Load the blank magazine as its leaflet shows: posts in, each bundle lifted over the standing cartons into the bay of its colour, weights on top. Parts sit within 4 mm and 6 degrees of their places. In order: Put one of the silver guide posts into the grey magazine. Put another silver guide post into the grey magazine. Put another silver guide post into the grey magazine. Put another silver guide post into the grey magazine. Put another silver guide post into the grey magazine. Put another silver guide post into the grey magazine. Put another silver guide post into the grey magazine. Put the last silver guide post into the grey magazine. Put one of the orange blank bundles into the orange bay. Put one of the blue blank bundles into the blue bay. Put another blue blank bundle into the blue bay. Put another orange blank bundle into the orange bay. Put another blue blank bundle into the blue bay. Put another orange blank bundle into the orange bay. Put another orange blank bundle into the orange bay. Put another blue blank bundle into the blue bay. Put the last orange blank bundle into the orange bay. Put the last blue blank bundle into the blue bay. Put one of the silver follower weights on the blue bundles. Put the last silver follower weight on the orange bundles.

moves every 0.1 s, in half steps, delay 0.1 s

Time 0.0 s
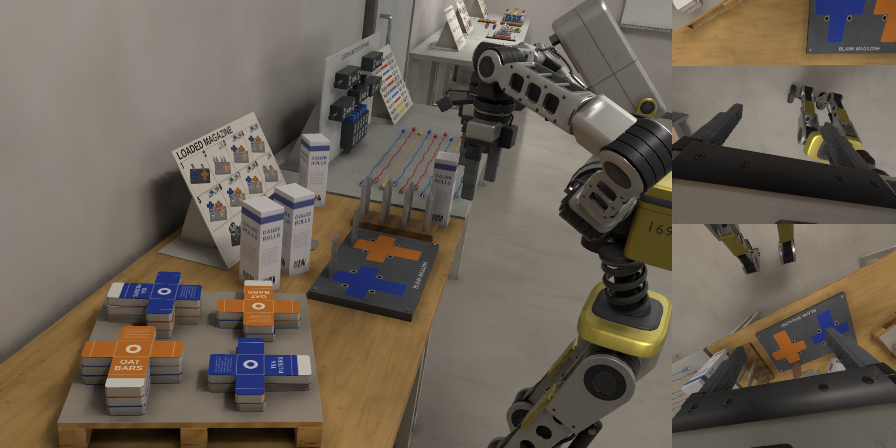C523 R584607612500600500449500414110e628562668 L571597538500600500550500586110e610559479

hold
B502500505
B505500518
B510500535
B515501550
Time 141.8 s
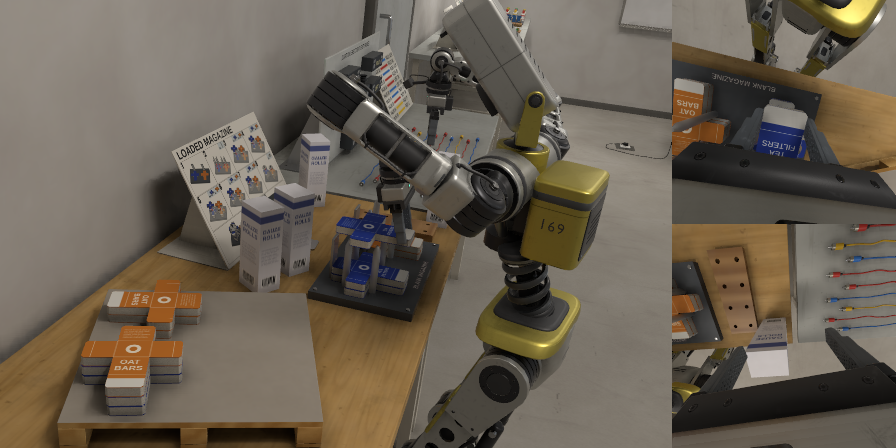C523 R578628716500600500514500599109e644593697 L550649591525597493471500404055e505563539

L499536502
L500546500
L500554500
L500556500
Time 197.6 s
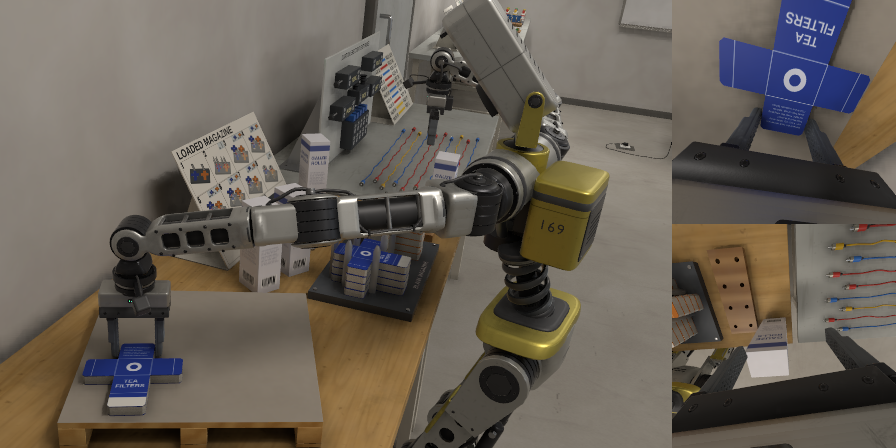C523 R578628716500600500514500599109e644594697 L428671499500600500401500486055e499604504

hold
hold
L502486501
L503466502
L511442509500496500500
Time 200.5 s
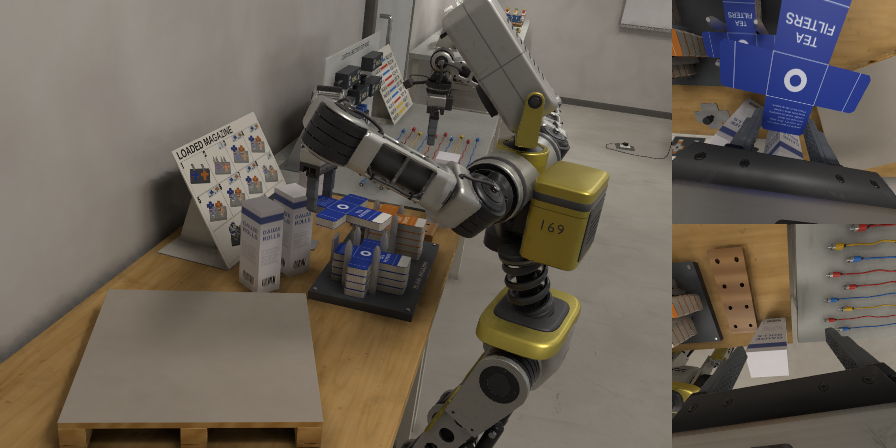C523 R578628716500600500514500599109e644594697 L503631585500600500455499410055e504569512

L563536572499480497500
L550542559501484498500e498492573
L535546542501488498500
L519544522501494498500
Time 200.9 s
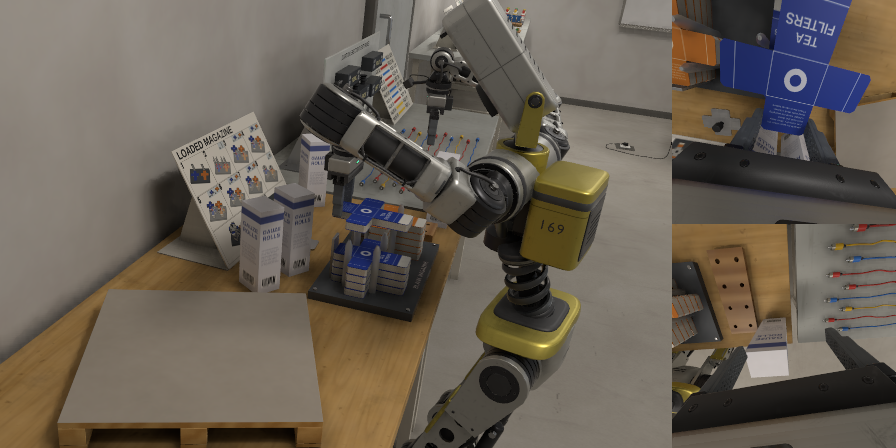C523 R578628716500600500514500599109e644594697 L515639599500600499468499405055e503566529

L508540510501498498500
L502530504
L502524501
hold
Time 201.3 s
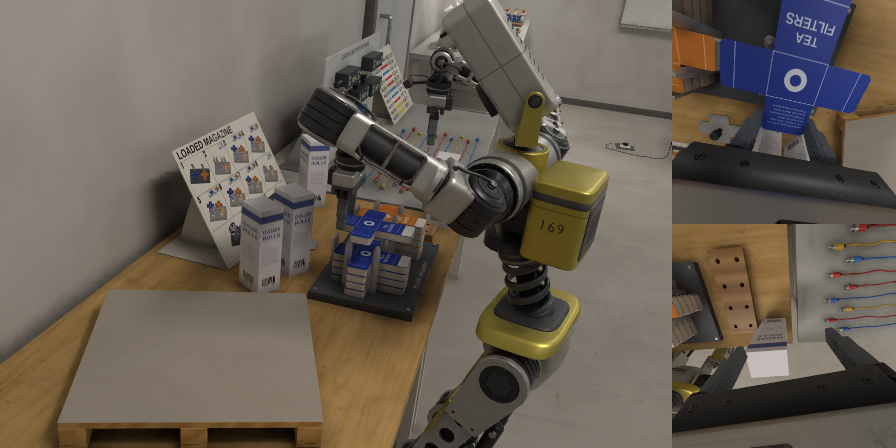C523 R578628716500600500514500599109e644594697 L517647601500600500470500405055e502569534

hold
hold
L500514500
L500528500502498501500
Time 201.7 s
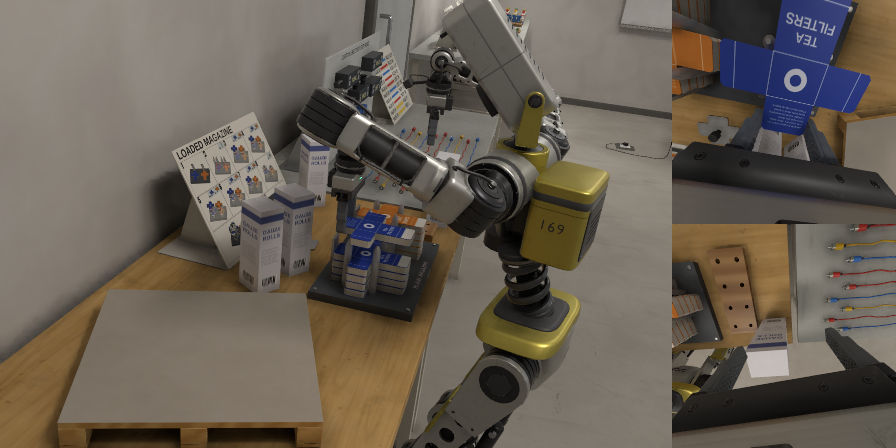C523 R578628716500600500514500599109e644594697 L517649601500600500470500405055e501570535

L502540501
L500544500
L501542498
L500532500
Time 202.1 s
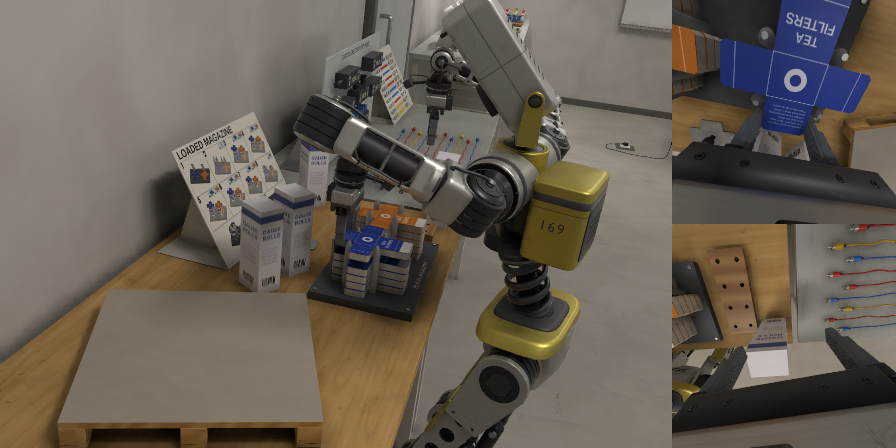C523 R578628716500600500514500599109e644594697 L517658601499600500471500404055e500573537

L500516500
hold
L500500500501500503500
hold
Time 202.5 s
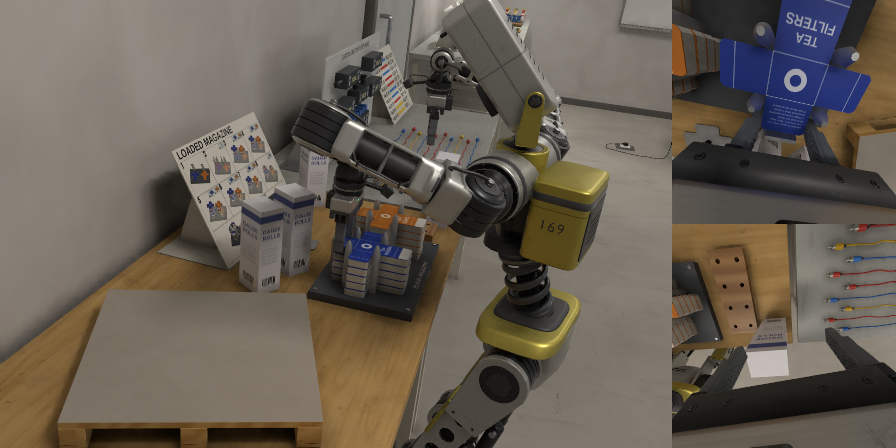C523 R578628716500600500514500599109e644594697 L517661601500600500471500404055e499575538

hold
L500502500501500503511
hold
hold
L500500500500500500500
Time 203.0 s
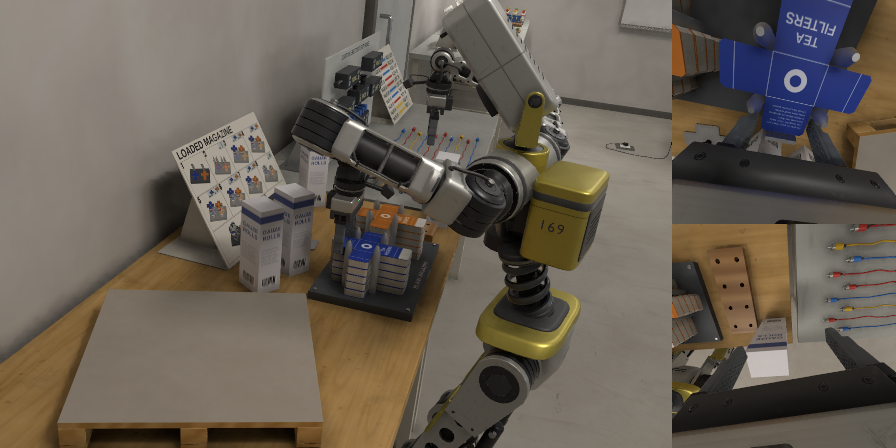C523 R578628716500600500514500599109e644594697 L517661601499600500471500404066e499575538

hold
hold
L500484500
L499466502
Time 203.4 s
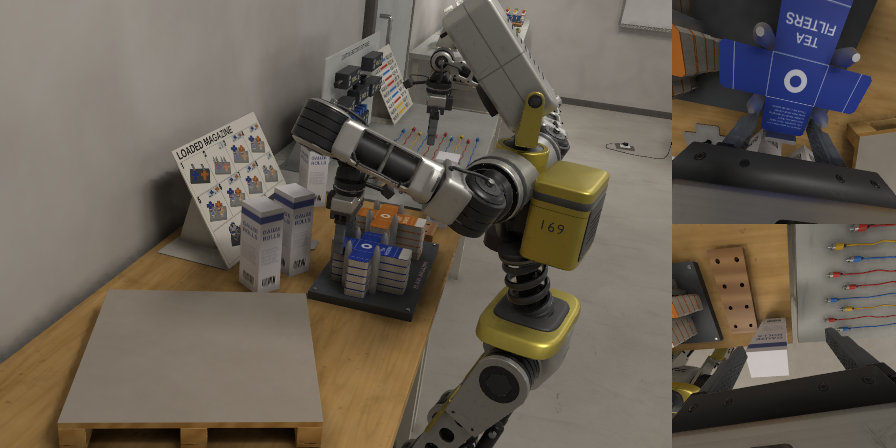C523 R578628716500600500514500599109e644594697 L517661601499600500471500404066e499575538

L499452509e511472498
L498448521501500503484
L498460544501500506500
L494476563502498508500
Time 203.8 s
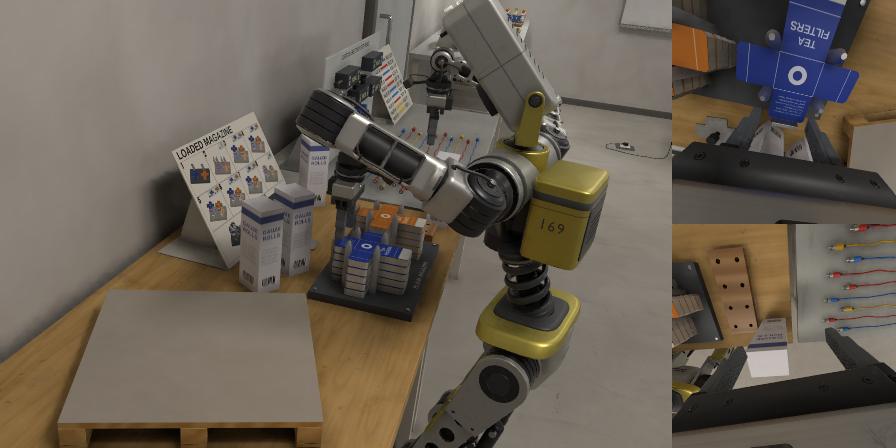C523 R578628716500600500514500599109e644593697 L517652603498600501471500404050e501570538

L487484585503496509500
L481488598502496511500
L473494599504496512500
L462500595504496512500
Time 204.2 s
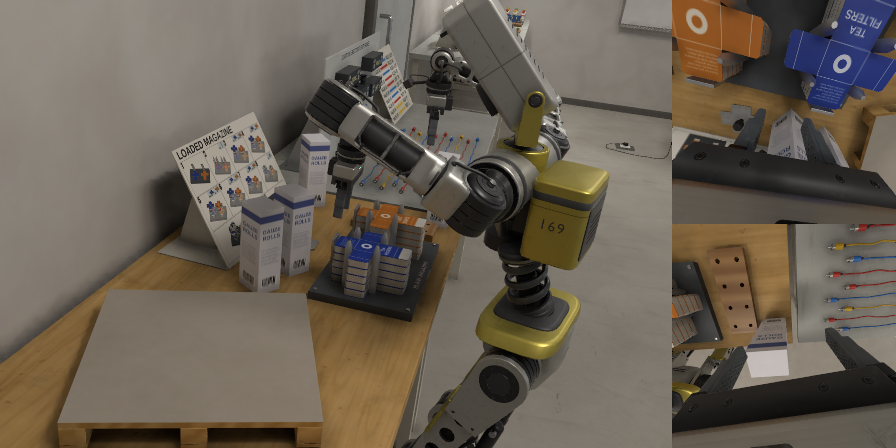C523 R578628716500600500514500599109e644593697 L514647621491600502473500404050e505569553

L447514585504496512500
L435530577504498512500
L429540568504498512500
L432546560504496512500
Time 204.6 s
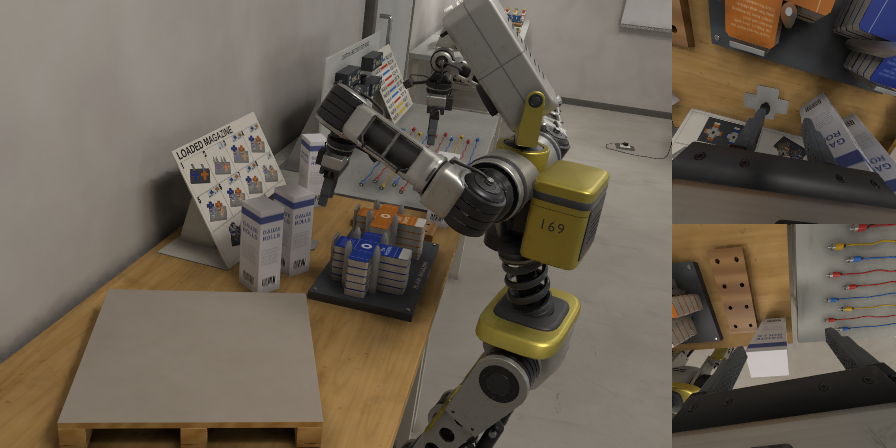C523 R578628716500600500514500599109e644593697 L504650640483598504476499403050e509576568

L443552546503496509500
L458554532503498507500
L472552517503500507500
L487546508
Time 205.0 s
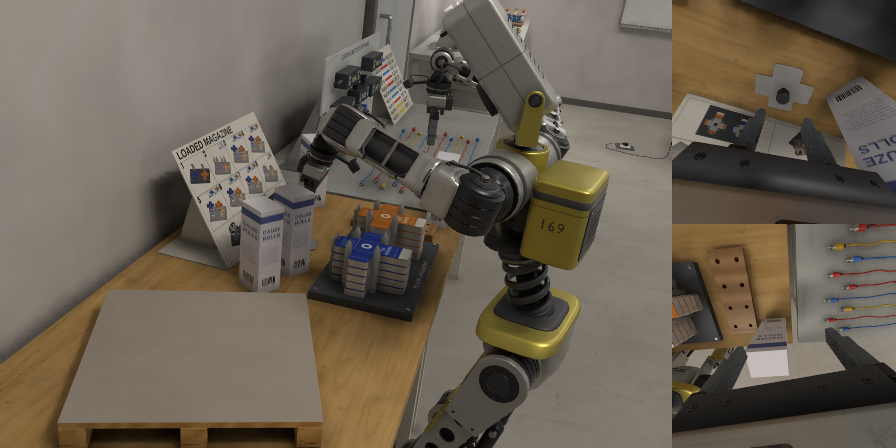C523 R578628716500600500514500599109e644593697 L492661650477597505478500402050e513588578

L496536502
L498526499
L498514499
L500506500
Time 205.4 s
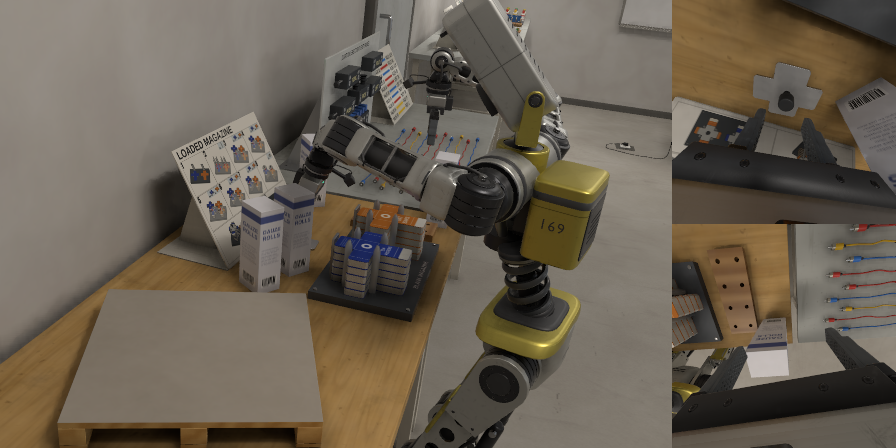C523 R578628716500600500514500599109e644593697 L490669651475597506478500403050e513593580

hold
hold
L500514500
L497528501
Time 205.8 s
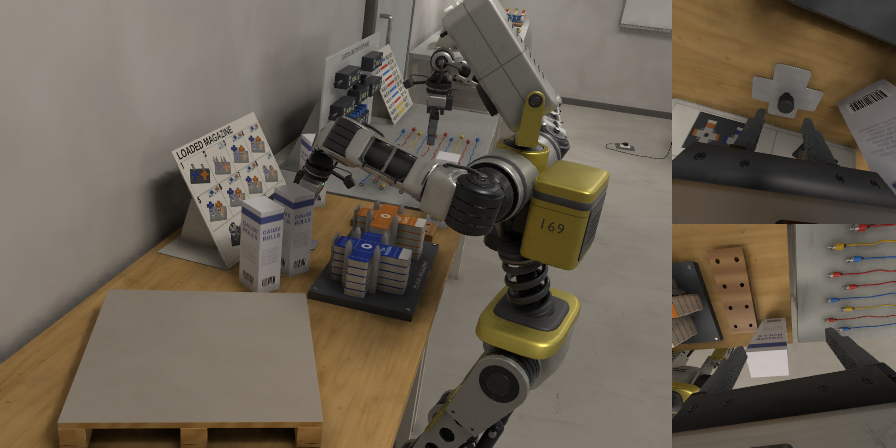C523 R578628716500600500514500599109e644593697 L490670651475597506478500403050e513594580

L497542501
L500548500
L500540500
L500526500
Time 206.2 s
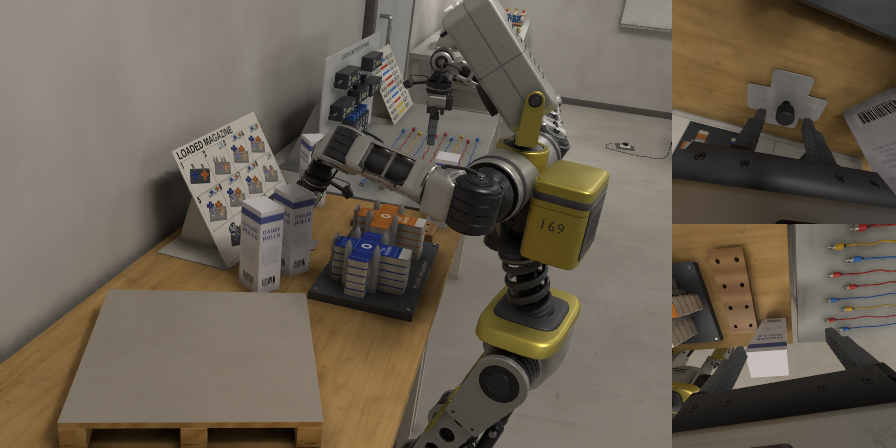C523 R578628716500600500514500599109e644593697 L490678651475597506478500403050e514599582

L500514500
L500504500
hold
L500500500500500500460
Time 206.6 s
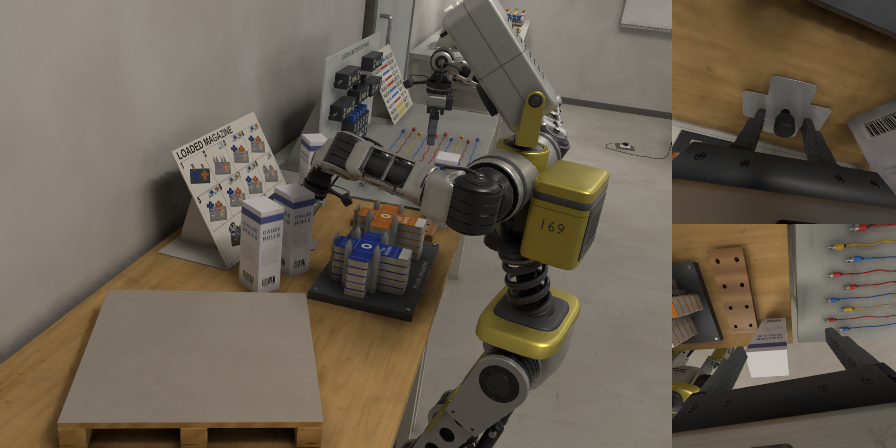C523 R578628716500600500514500599109e644593697 L490682651475597506478500403050e514601582

L500500500
hold
hold
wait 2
L500484500
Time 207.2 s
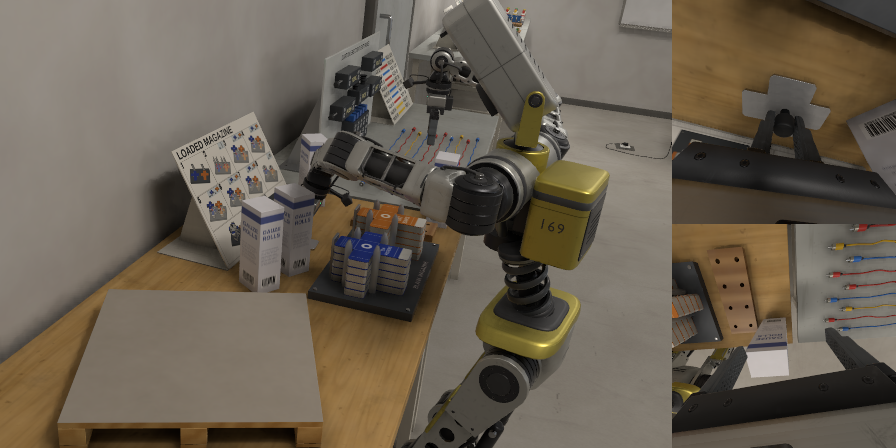C523 R578628716500600500514500599109e644593697 L490682651475597506478500403025e514601582

L502464501
L506434499
L515412495
L523398494
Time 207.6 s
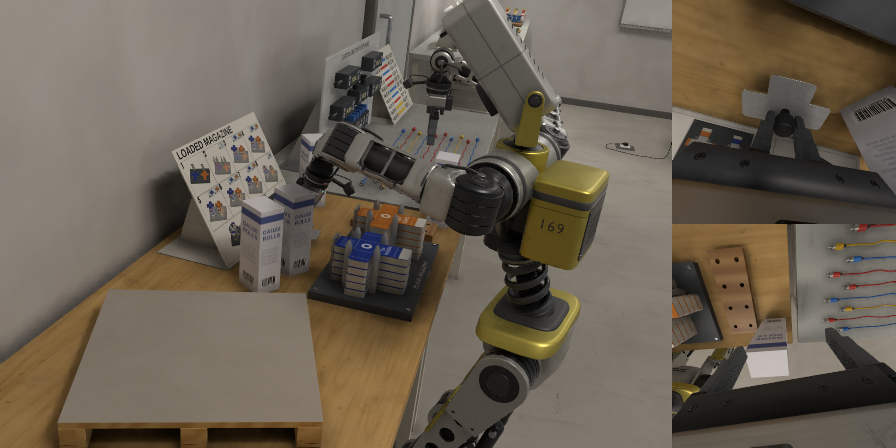C523 R578628716500600500514500599109e644593697 L491672651475597506478500403025e514596581

L533396493500502500500
L537396488
L543400483498502499500
L548410471
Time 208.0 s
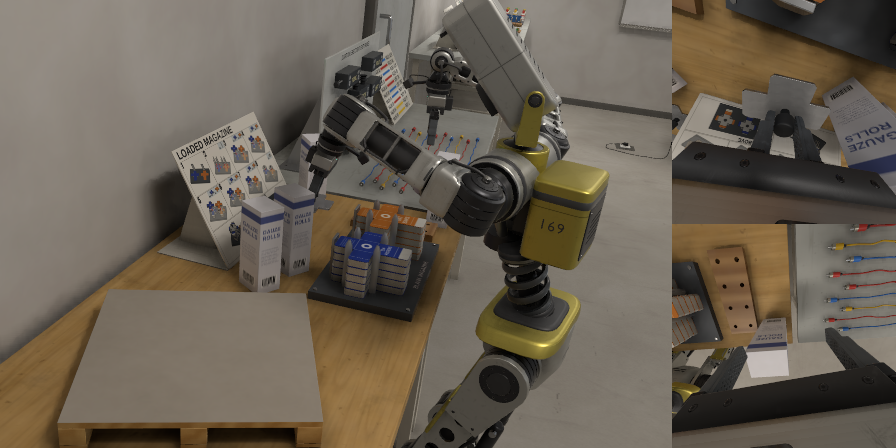C523 R578628716500600500514500599109e644593697 L498650649475597506477500403025e513581576

L554424459500502500500
L555450442500502500500
L556474429498502499500
L555490416498502499500
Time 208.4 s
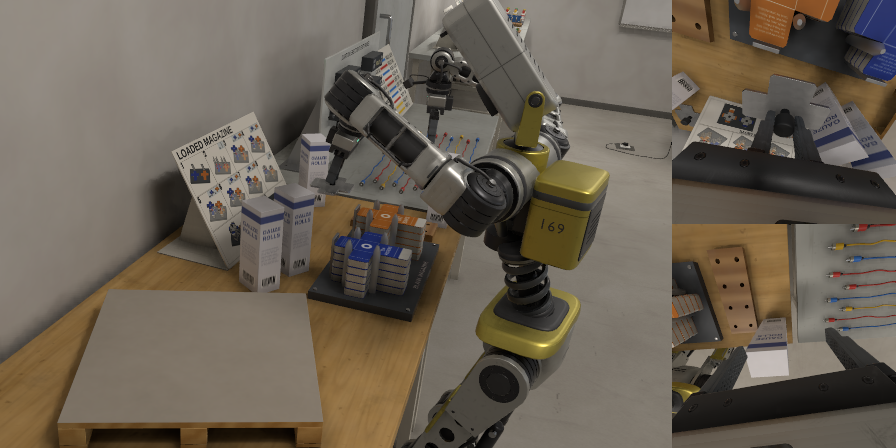C523 R578628716500600500514500599109e644593697 L510636639475597507475500403025e513568567

L551498407500504500500
L549500400
L545500398498502499500e495470427
L542500403498502499500e498474430
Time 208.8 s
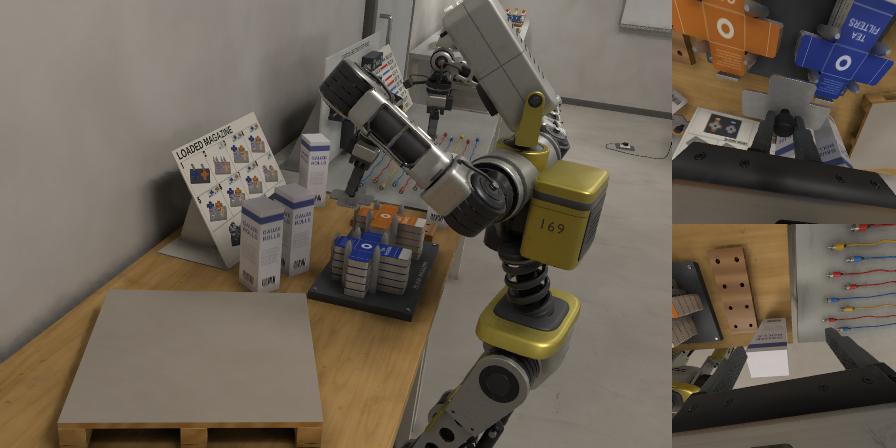C523 R578628716500600500514500599109e644593697 L521635618475596507473500404025e510561552

L539502408498502499500e498484434
L531512424498502499500e497494450
L522526445e495502471
L513536470e493508493
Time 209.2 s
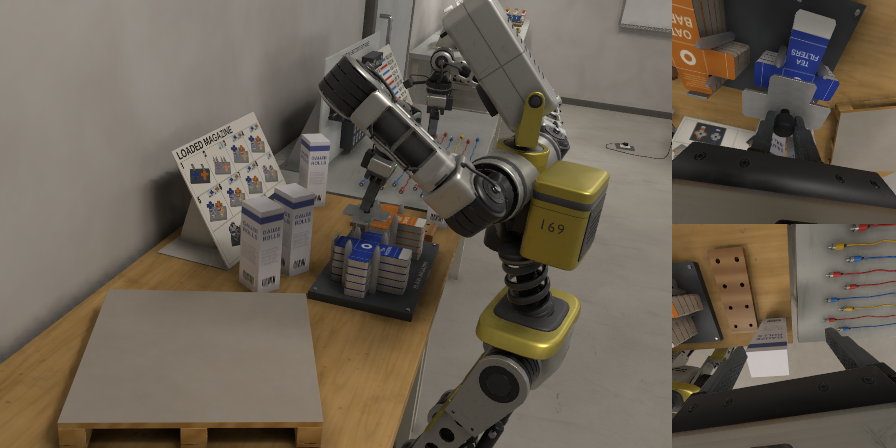C523 R578628716500600500514500599109e644593697 L528637600475597508471500404025e510557539

L506536487e493510507
L503532495e494510513
L501524498e495508511
L500512500e497504505
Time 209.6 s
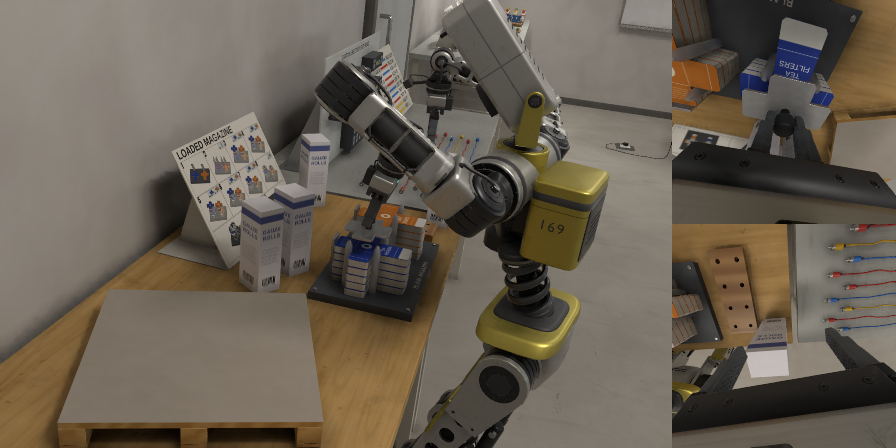C523 R578628716500600500514500599109e644594697 L529645597475597507471500404025e508559539

hold
hold
hold
L500508500
L501518498502502501500
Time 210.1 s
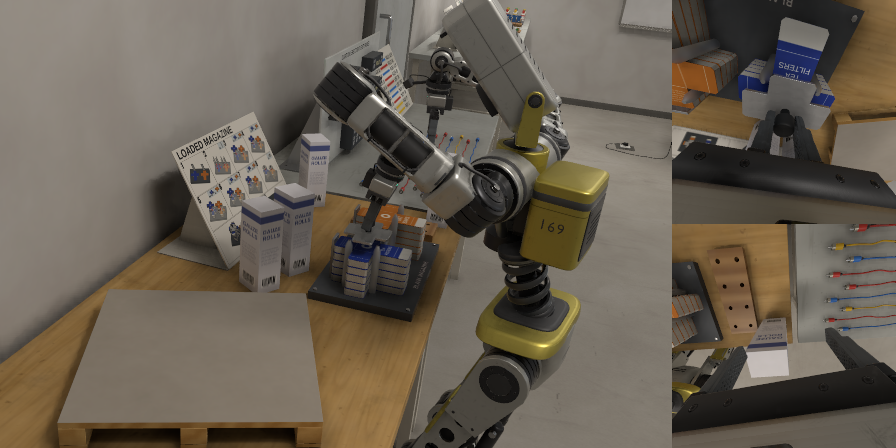C523 R578628716500600500514500599109e644594697 L529646597475597507471500404025e508560540

L501524498
L500524500
L500522500
L502520501
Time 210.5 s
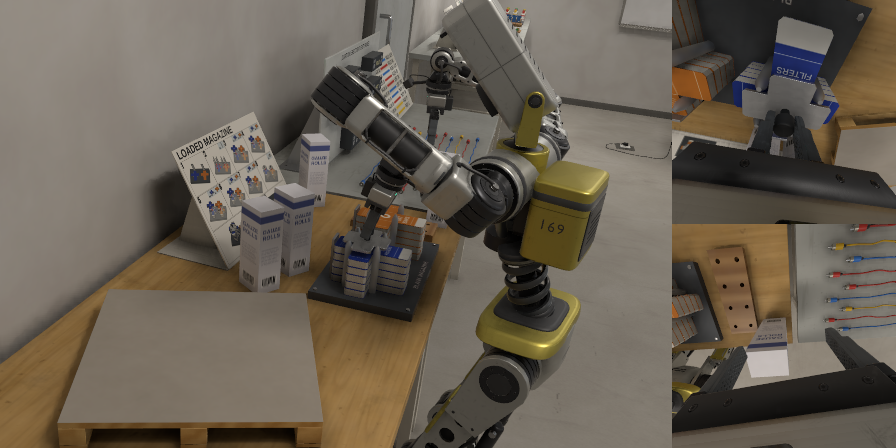C523 R578628716500600500514500599109e644594697 L529652597475597508470500405025e507562542

hold
L500502500
hold
hold
L500500500499500502510
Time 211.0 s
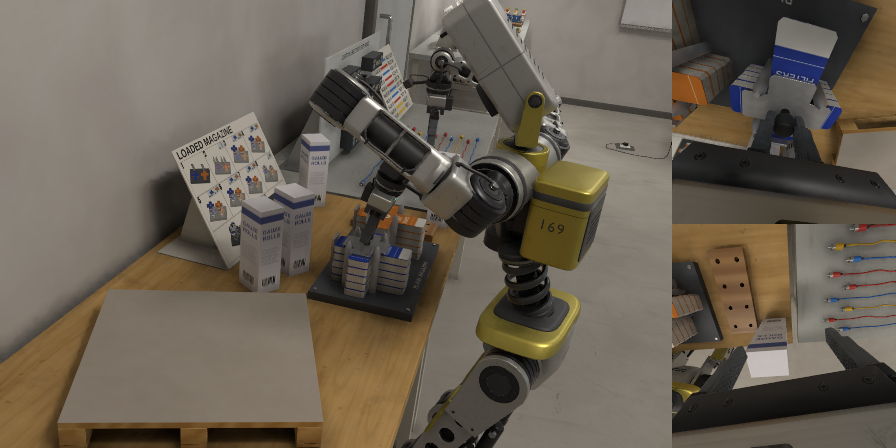C523 R578628716500600500514500599109e644594697 L529654597475597508470500405025e506563544

hold
hold
hold
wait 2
L500486500
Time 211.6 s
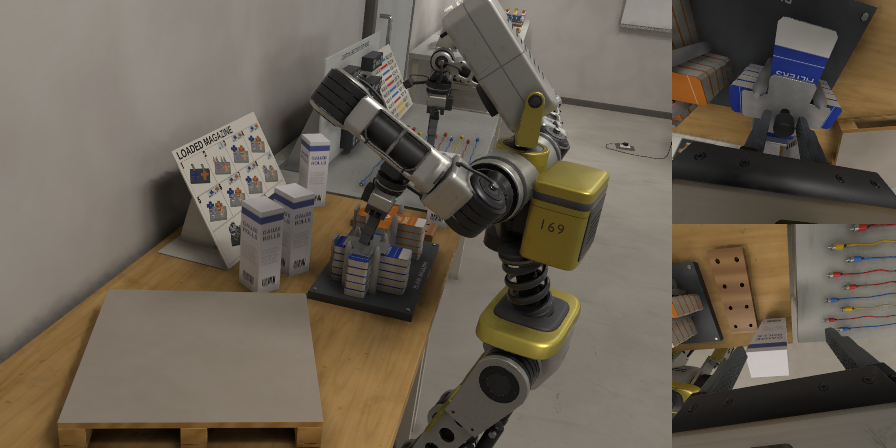C523 R578628716500600500514500599109e644594697 L529654597474596507470499405035e506563544

L500468500501500498540
L496454507499500494540
L492448516498500489540
L486454532495500482535
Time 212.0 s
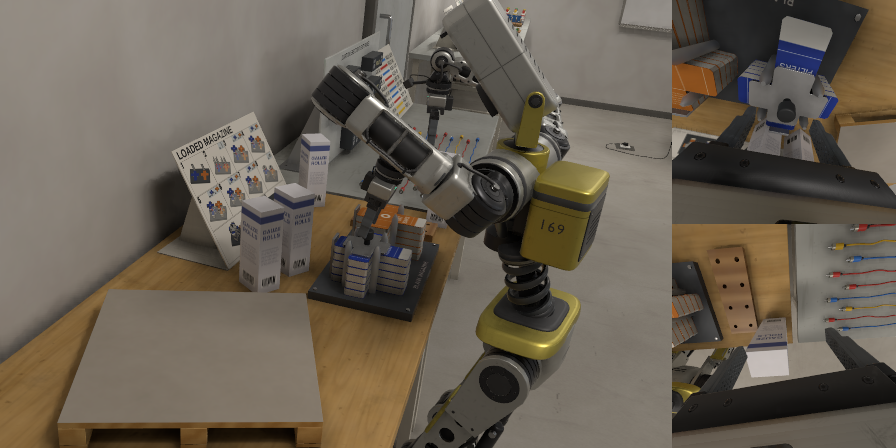C523 R578628716500600500514500599109e644594697 L529647598477597507470500405089e507561541

L483466541492500476500
L483478541492500476500
L484482535494500480500
L491486525495500485500
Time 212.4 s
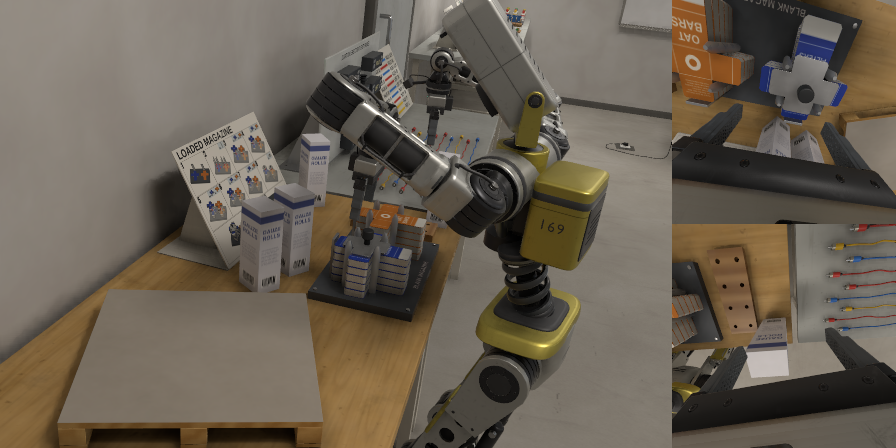C523 R578628716500600500514500599109e644594697 L525639607494600502470500405110e505564540

L493490517497500491500
L496496509499500494500
hold
hold
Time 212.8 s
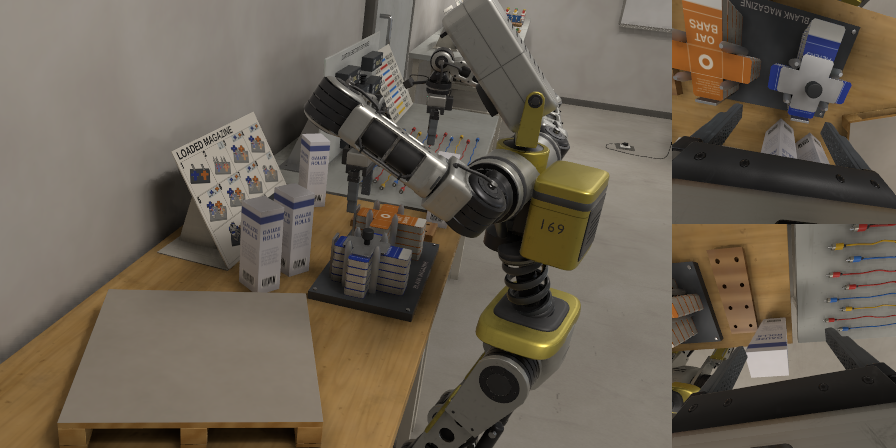C523 R578628716500600500514500599109e644594697 L524638610501600500470500405110e504566543

hold
R500496500 L500496500e504488501
R500482500e500482500 L500482500e504474501
R500466500e500466500 L500466500e503464499
R500456500e500460500 L500458500e501460498
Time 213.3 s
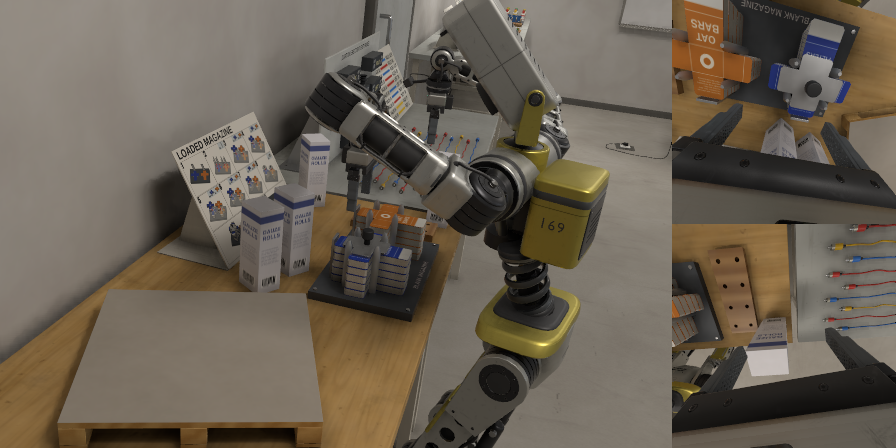C523 R578626716500600500514500599109e644592697 L524636610500600500470500405110e505564542

R500458500e500462500 L500458500e500462500
R500468500e502464501 L500468500e497464501
R500486500 L500486500
hold
